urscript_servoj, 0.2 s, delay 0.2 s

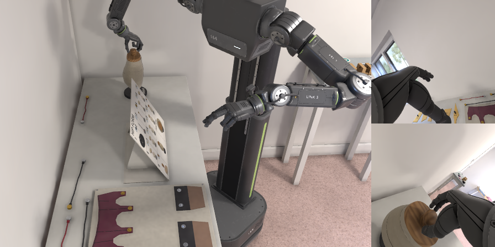R joints -26 107 -51 82 130 -60 163, 98 -624 271, 0 0 -100, -94 34 0, 41, tips 12 12 105, 20 66 105, 5 66 105, -9 34 50, -18 34 45. L joints -20 66 10 133 38 -27 42, 471 259 463, 50 -35 -79, -81 14 -57, 81, tips 13 10 103, 20 -89 104, 5 -89 105, -8 -33 56, -18 -33 50. Torso joints 925. Base. Camera 1168 784 1124, -58 -54 -60, -70 71 4
servoj([-0.4557, 1.8692, -0.8966, 1.4255, 2.2696, -1.0410, 2.8416]) # right
rq_move(125) # right
set_thumb([0.012, 0.012, 0.105]) # right
set_index([0.020, 0.066, 0.105]) # right
set_middle([0.005, 0.066, 0.105]) # right
set_ring([-0.009, 0.034, 0.050]) # right
set_little([-0.018, 0.034, 0.045]) # right
servoj([-0.3558, 1.1479, 0.1790, 2.3227, 0.6599, -0.4713, 0.7257]) # left
rq_move(0) # left
set_thumb([0.013, 0.010, 0.103]) # left
set_index([0.020, -0.089, 0.104]) # left
set_middle([0.005, -0.089, 0.105]) # left
set_ring([-0.008, -0.033, 0.056]) # left
set_little([-0.018, -0.033, 0.050]) # left
set_torso([0.925])
set_base([0.000, 0.000, 0.0000])

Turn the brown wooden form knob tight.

servoj([-0.6252, 2.0524, -0.9049, 1.8163, 1.4732, -0.6006, 2.9137]) # right
rq_move(123) # right
set_middle([0.005, 0.067, 0.105]) # right
set_ring([-0.009, 0.034, 0.054]) # right
set_little([-0.018, 0.034, 0.048]) # right
servoj([-0.3557, 1.1485, 0.1788, 2.3222, 0.6607, -0.4702, 0.7256]) # left
set_thumb([0.013, 0.010, 0.104]) # left
set_ring([-0.009, -0.033, 0.055]) # left
set_little([-0.017, -0.033, 0.050]) # left
set_base([0.000, 0.000, 0.0002])
